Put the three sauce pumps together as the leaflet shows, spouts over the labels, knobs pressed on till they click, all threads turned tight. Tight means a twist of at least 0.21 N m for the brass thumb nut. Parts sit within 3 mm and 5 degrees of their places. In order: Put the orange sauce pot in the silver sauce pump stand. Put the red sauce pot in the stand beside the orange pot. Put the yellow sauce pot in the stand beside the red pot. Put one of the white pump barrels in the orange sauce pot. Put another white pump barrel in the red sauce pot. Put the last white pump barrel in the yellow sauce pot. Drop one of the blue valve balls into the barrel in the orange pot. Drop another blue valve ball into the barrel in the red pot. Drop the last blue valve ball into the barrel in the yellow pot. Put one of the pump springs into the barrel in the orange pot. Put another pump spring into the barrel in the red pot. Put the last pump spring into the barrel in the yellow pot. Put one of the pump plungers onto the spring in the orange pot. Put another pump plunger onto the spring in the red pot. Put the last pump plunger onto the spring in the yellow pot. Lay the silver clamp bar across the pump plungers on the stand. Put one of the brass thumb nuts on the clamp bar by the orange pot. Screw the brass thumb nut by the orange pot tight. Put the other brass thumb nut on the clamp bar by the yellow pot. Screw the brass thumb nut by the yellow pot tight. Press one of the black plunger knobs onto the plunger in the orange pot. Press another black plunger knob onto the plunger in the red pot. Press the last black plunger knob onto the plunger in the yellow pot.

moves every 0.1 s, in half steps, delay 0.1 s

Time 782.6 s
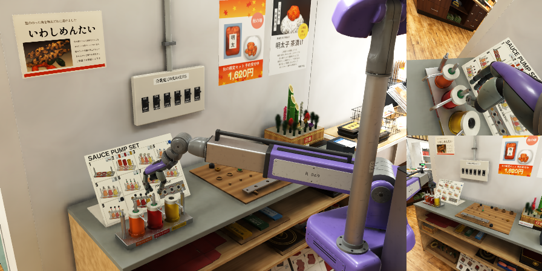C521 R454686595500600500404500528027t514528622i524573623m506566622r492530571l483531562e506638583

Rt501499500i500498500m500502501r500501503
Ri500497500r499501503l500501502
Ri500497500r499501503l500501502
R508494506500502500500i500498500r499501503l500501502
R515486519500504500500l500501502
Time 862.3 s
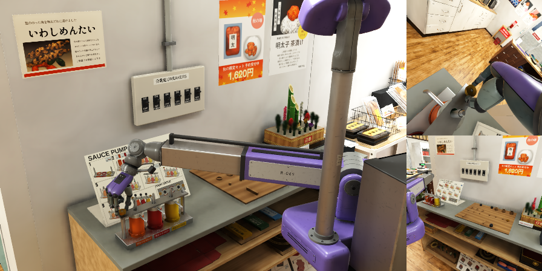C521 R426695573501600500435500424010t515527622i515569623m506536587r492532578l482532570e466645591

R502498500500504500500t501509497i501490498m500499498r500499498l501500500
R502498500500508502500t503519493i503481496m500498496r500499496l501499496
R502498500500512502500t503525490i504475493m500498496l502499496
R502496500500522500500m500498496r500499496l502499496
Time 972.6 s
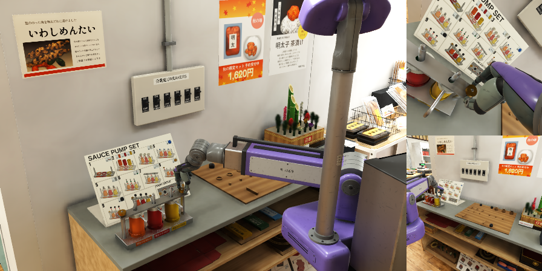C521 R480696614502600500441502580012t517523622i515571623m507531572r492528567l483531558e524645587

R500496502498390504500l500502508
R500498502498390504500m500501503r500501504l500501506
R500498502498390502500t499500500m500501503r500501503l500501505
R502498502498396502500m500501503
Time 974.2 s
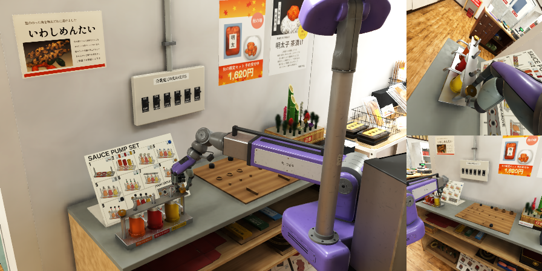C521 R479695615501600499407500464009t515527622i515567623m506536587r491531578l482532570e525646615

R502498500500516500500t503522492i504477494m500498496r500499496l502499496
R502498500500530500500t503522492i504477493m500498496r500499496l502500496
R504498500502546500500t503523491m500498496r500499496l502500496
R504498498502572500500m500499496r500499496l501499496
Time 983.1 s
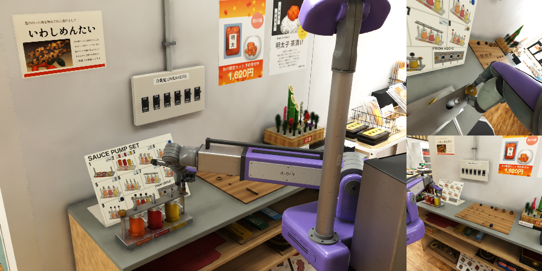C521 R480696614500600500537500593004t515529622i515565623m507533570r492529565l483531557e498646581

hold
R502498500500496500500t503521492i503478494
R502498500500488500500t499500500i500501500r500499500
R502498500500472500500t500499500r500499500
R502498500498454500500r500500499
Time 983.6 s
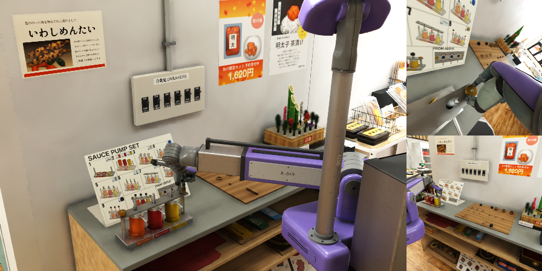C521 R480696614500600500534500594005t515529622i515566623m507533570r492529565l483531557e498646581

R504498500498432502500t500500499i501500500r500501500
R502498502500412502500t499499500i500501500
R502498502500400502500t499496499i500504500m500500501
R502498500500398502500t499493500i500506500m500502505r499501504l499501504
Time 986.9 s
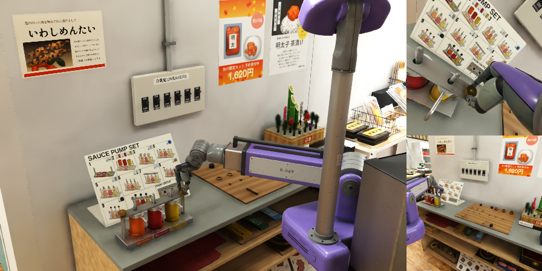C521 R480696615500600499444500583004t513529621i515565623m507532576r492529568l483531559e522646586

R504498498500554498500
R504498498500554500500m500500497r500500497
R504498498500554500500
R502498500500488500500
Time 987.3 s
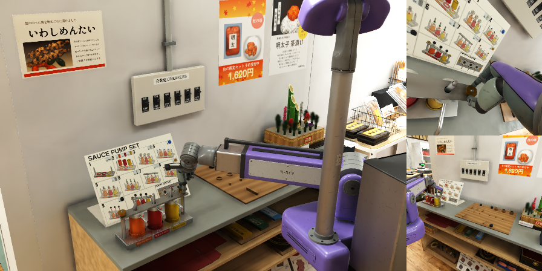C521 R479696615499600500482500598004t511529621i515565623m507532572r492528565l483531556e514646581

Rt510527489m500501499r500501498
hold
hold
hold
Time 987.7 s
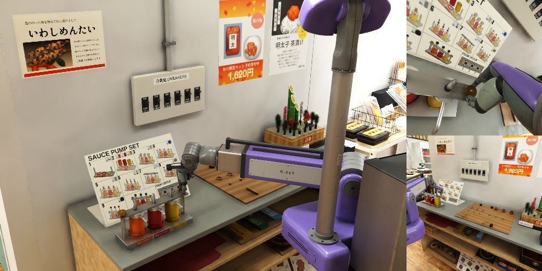C521 R480696615500600500472500596005t514529621i515565623m507532570r492529564l483532556e516646582

R502498500500494500500t504519494i503481495
R502498500500488500500t501504499i501495499r499500500
R502498500500472500500t500499500i500501500r500499500
R502498500500452500500r500499500
R502498500500426500500t500499500i500501500r500500499
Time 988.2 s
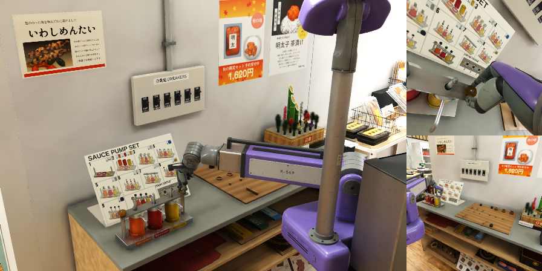C521 R480696615500600500464500593007t514527622i515566623m507533570r492529564l483532556e518646583

R502498500500406500500r500501500
R502498500498396502500t499496500i500503500m500500501l500500501
R502496500498396502500t499496499i500503500
R502496502500430504500
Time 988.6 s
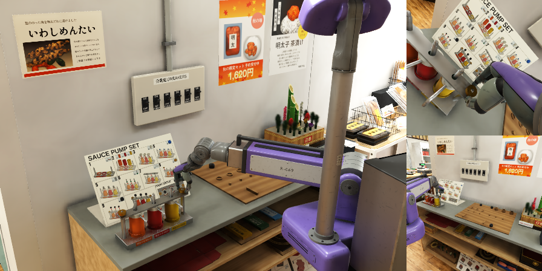C521 R480696614501600500419501558010t514525622i515569623m507533570r492529564l483532556e527646591

R502496502500470504500t501498500m500501503r500500503l500499504
Rt501500501m500502510r499501506l500500508
Rm500501507l500500506
Rm500500508l500501508
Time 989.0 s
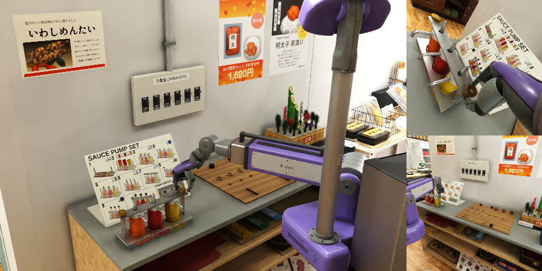C521 R479695615500600500405500531015t514522621i515572623m507533574r492529568l482531560e530646598

Rt501503500i500498500m499502509r499501508l500501508
Rt501505500i500497500r500501507
R502500500t501505500i500497500
Rt500505500i500496500m500501501
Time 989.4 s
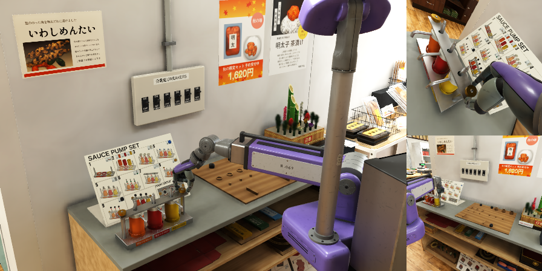C521 R479695615500600500405500531013t515524622i515570623m506535586r491531577l482532569e530646598

Rt500504500i500496500
Rt500499500i500496500
Rt501507498i501493499r500500499
Rt502523491i503477494m500499497r500499496l501500498
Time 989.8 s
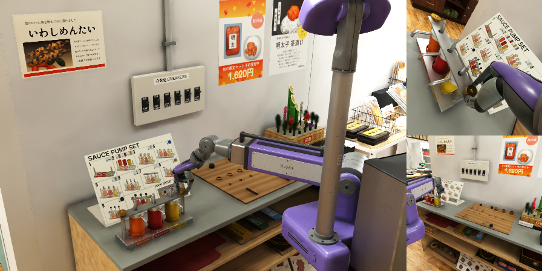C521 R479696615500600500405500531008t515527622i515566623m506536587r492531578l482532570e530646598

R502498500t505537482i507464486m500498496l502499496
Rt505539479i508461482m500498496r500499496
Rt505539479i508460482m500498496r500499496l502499496
Rm500498496r500499496l501499496
Rm500499496r500499496l501499496
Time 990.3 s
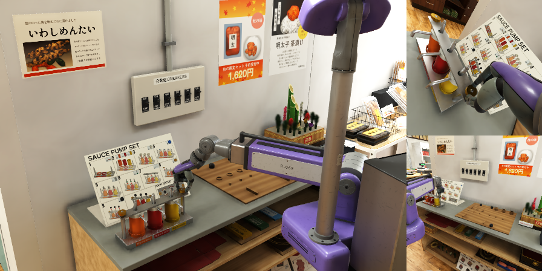C521 R479696615500600500405500531005t515529622i515565623m506534582r492530574l483531565e530646598

Rm500499496r500499496l501499496
R502498500500506500500m500499496r500499496l501500497
R502498500500516500500m500499496r500499496
R502498500500522500500m500499496r500499496l500501498
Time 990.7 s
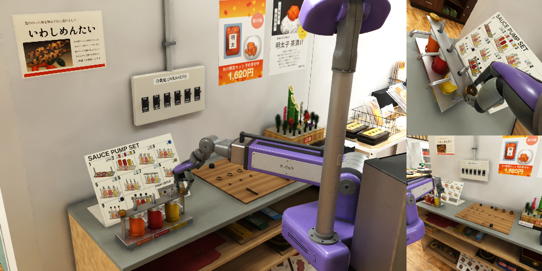C521 R480696615500600500405500532004t515529622i515565623m506533578r492529570l484529561e530646598

R502496500500522500500m500499496r500499496
R502496500500520500500
R502498500500520500500m500500497r500500497l500501499
R502498502500520500500
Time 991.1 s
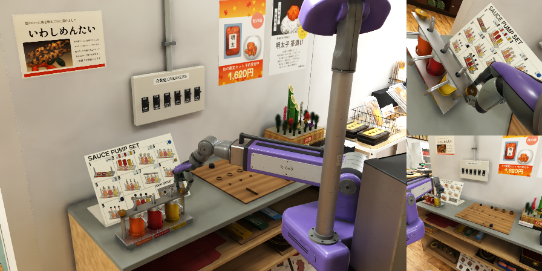C521 R479696614500600499412500547003t512530621i516565623m507531573r492528566l483530558e529646595

R502498502500520500500
R504498502500520500500t511539479m500501498r500501498
R504498502502520500500
R504498502500520498500
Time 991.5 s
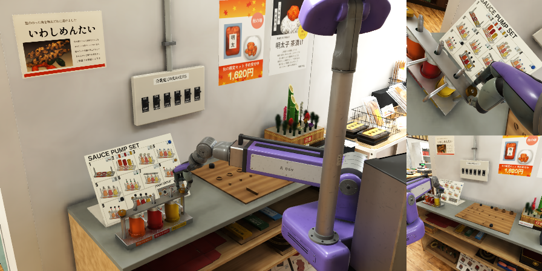C521 R479696614499600499418500557003t510530621i516565623m507532571r492528565l483531557e528646592

R504498502500520498500t514539479r499500498
R504496502500518500500
R504496502502512500500
R504498502500508500500
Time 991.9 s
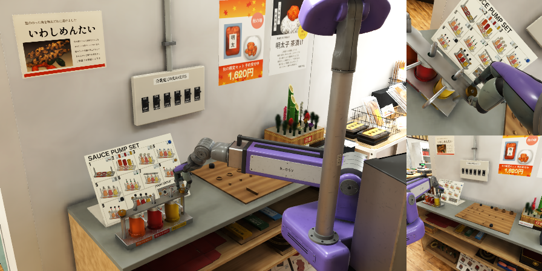C521 R479696614499600500426500567003t509530621i517565623m507533570r492528564l483531557e527646590

R504498502500508498500t516539478
R504498502500508498500
R504498502500508498500
R506498502500508500500t517539478i506462483
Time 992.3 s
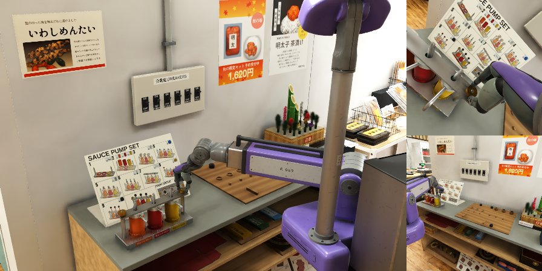C521 R479696614500600500429500570003t509530621i517565623m507533570r492528564l483531557e526646589

R506498502500508500500
R504498502500508500500t518539478
R502498500500498500500
hold
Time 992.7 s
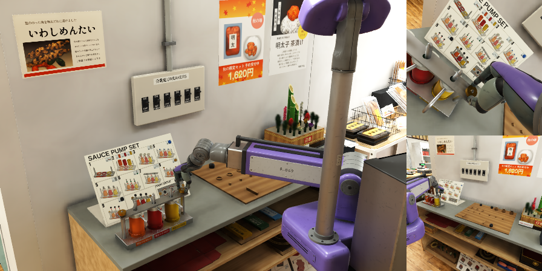C521 R479696615499600500431500573004t510530621i517565623m507533570r492528564l483531557e525646588

Rt518540477
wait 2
R502500500t513528488i503474491r500500499
Rt503507499i500494499r500500499
Rt500499500i500501500r499500500l499500500
R502498500r499500500l499500500
R502494500t501499500i500501500r500500499l501500500
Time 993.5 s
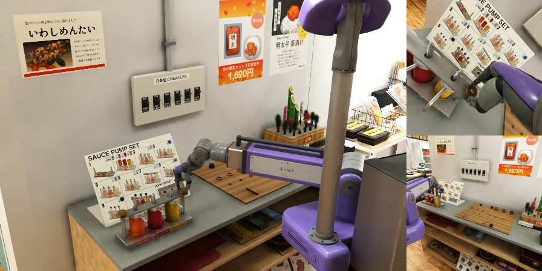C521 R479696614499600500429500571006t509528622i517566623m507533570r492528564l483531557e526646588

R502486500r501500500l501500500
R502468500t501497499i500503500
R502456500t503492499i499508500m500500505r500500503l500501504
R502464500t504491500i499511500m500501505r499502506l500500506
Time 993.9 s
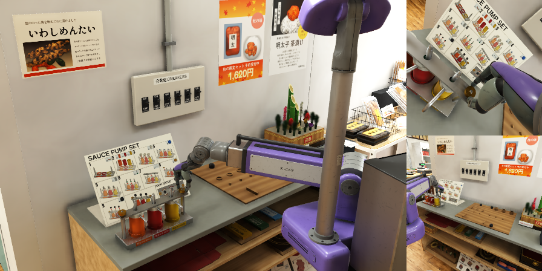C521 R479693614499600500430500571008t510527622i517568623m507533570r492528564l482531556e525644588

Rt503494501i498507500m500502512r499502509l500500507
Rt502498501i499502500m500502511r500501505l500500510
Ri499499500m500503510r500501503
Rt501501500i500498500m500501505r500501503l500501505
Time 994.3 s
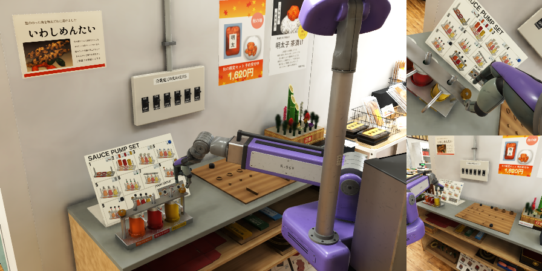C521 R479689614499600500430500571022t514519622i516578623m507534578r492530572l482531563e525640588

Rt501500500i499500500
Rt500494501i501508500m499504508
Rt500483502i504518499m498520528r500500501l501501501
Rt500475501i504523497m498548537r500500501l501501502
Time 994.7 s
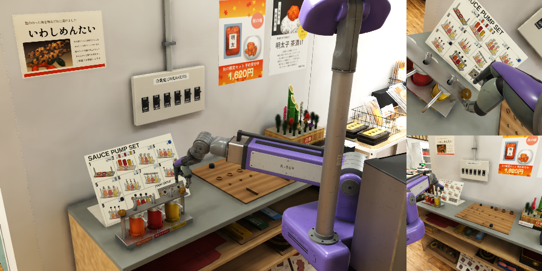C521 R479689614499600500430500571027t515516623i516581623m506537590r492531576l482532569e525640588

Rt501477499i507519496m500562528r500500502
Rm502545513l500500502
Rm502528500
Rt500498499
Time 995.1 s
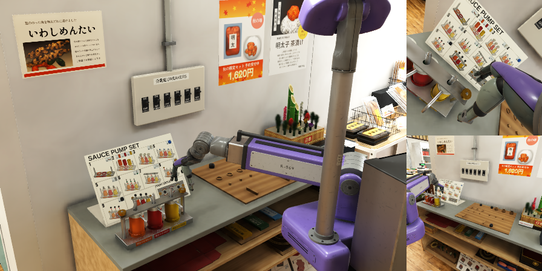C521 R479689614499600500430500571093t515491623i523602619m506597624r492531578l482532570e525640588

hold
R506494508t500503500i501497501m500497500
R509490521500502500500t500507500i500494502m500492500
R514488543t500510500i500491503m500489500
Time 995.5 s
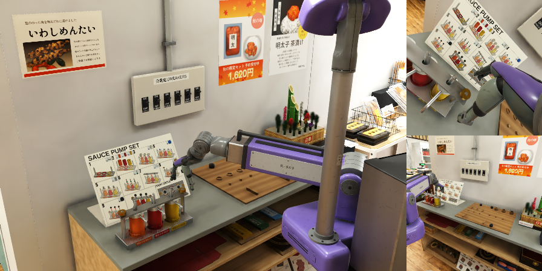C521 R480688615499600500430500571093t515492622i524602620m506602623r492531578l482532571e526640589

R520492569500504500500t500511500i500490503m500489500
R527498592500506500500t500511500i500489502m500489500
R532502606500506500500t500511500i500489501m500489500
R534506610502506500500t500510500i500489500m500489500
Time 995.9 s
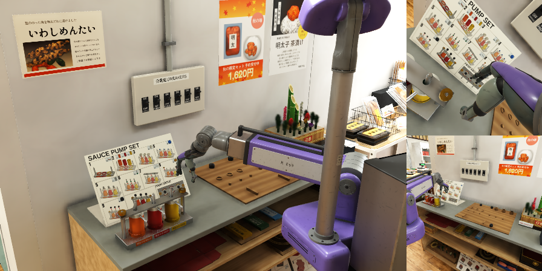C521 R484688630500600499432500573069t515505622i524589623m506588623r492531578l482532571e527639598

R533508612502506500500t500508500i500490500m500495500
R533508612502508500500t500506500i500495500m500495500
R533508612500508500500t500506500i500496500m500496500
R533512614500508500500t500499500i500497500r500500499l501500500
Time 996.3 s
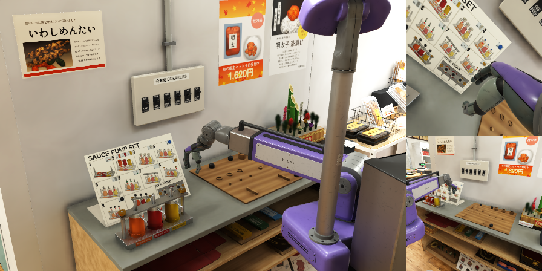C521 R490689652500600499435500576049t515515622i524578623m506580623r492531578l482532571e531640616

R533516612502506500500t501513497i499489499m500489498r500499497l501500497
R535516612502506500500t500498500i501500500m500499500r499500500l501500500
R536516610502506500500t499501500i500502500
R534516610502508500500m500505501
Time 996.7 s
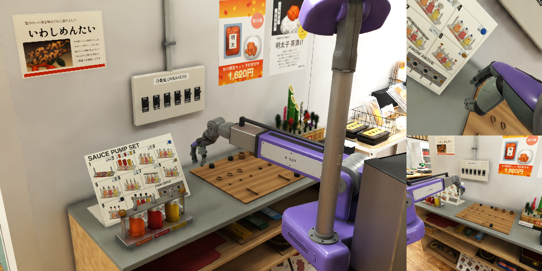C521 R496693674500600499439501579038t516520621i524573623m506573622r491531577l482532569e534643635

R533516612502508500500l500501501
R533518612502508500500i500501500
R534522610502506500500r500500499
R534526608502506500500
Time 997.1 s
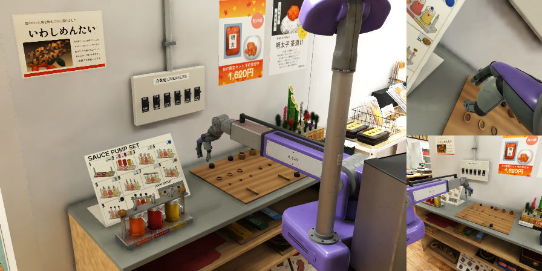C521 R502697696500600499443500582043t515518622i523577623m506577623r491531579l481532570e537646654

R532528606502506500500
R532532606502506500500
R532534604502506500500
R531534594502506500500
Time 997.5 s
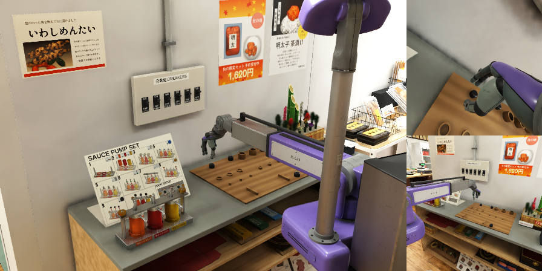C521 R508703718500600500446500584044t515518622i523577623m506577623r491531578l481532570e540651673

R524534576500506500500
R517532551
R509530525502502500500
R506522506
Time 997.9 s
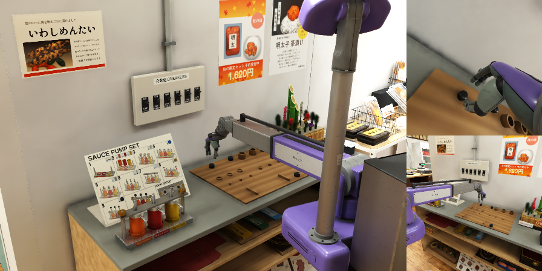C521 R512710731500600499448501586044t515518622i523577623m506577623r491531578l481532570e542657688

R504512500
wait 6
R502496498
hold
hold
R500512498
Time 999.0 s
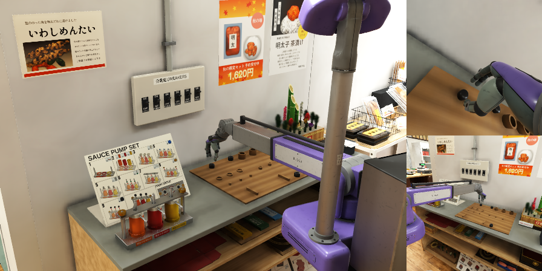C521 R512713732500600500449500586044t515518622i523577623m506577623r491531578l481532570e543660688

R500528500
R500542502
R502544504
R502540502
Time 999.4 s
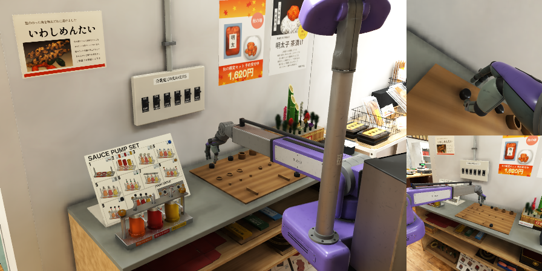C521 R512717732500600500449500586044t515518622i523577623m506577623r491531578l481532570e542665689

R502530502
R502516500
hold
R502498498
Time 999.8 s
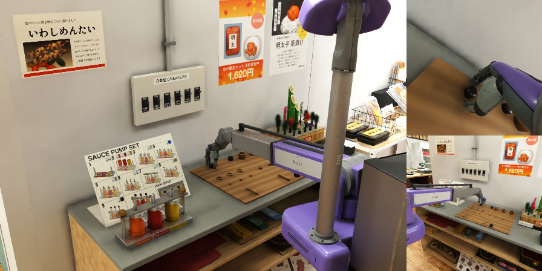C521 R512724733500600500449500586044t515518622i523577623m506577623r491531578l481532570e542670689

hold
hold
Rt500503500i500497500m500496500
Rt500505500i500495500m500495500
Rm500495500
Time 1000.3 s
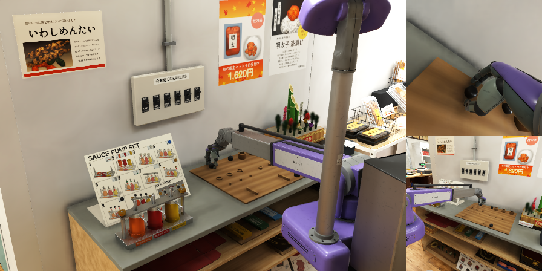C521 R512724733500600500449500586043t515518622i523576623m506577623r491531578l481532570e542671689

Rt500504500i500496500m500495500
Rt500504500i500496500m500495500
Rt500504500i500496500m500495500
Rt500504500i500496500m500495500
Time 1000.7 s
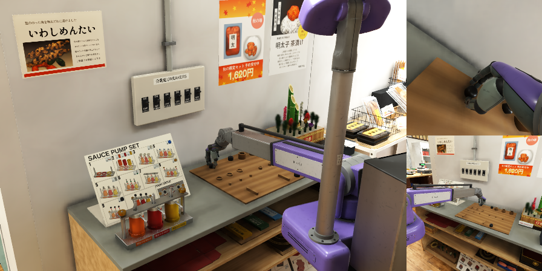C521 R512724733500600500449500586030t515524622i523570623m506569623r491531578l481532570e542671689

Rt500504500i500496500m500495500
Rt500499500i500496500m500499500
Rt500499500i500496500
Rt500507498i500498499m500495498l501500500
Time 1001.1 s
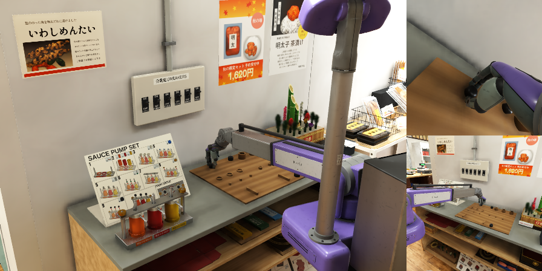C521 R512724733500600500449500586025t515526622i524566623m506566624r491531578l481532570e542671689

Rt502521493i499494498m499489496r501499496l501499497
Rt503527490i499491497m499487495l502499496
Rt503524491i499490497r500499496
Rt502523492i498489498m500486495r500499496l502500496
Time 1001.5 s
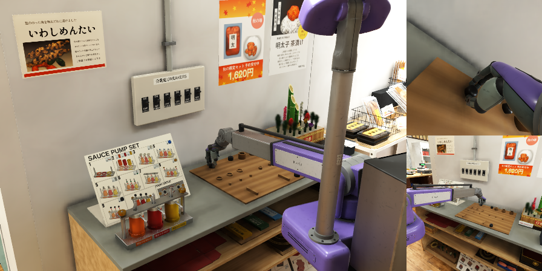C521 R512724733500600500449500586022t516528621i524566622m506565623r492531575l482531567e542671689

Rr500499496l502500496
Rt502524491i498488497m500486494r500499496
Rr500499496l501499496
Rt502525490i499487496r500499496l500499496
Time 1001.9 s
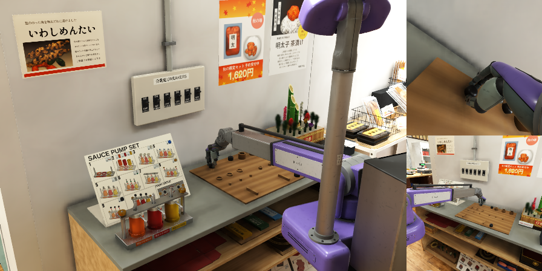C521 R512724733500600500449500586022t516528622i523565623m506565623r492530572l484531563e542671689

R500496498m499486494r500499496
R500482496500498500500i498488497r500499496l500500497
R497466488t502526490r500500496
R490452469500494500500
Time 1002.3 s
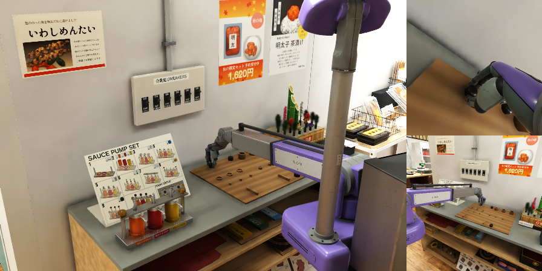C521 R512723732500600500448500585021t516528622i524565623m505565623r492528567l483530558e542670689

R481446447500492500500t502526489i498487496m500485493r500500497
R474440426500488500500t502527489i498486496r500500497
R469436414500486500500m500484493
R465434408500484500500t502531487i498485496m500483493
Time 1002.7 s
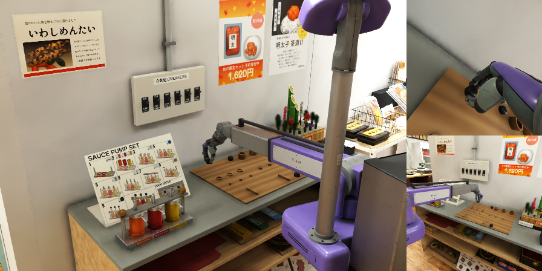C521 R508714724500600500444500583021t516528622i523565622m505565623r492528565l483531557e540661681

R464436404498484502500t502531486
R464440402498484502500
R464444400498484500500i498484495m500483492
R462452398500484500500
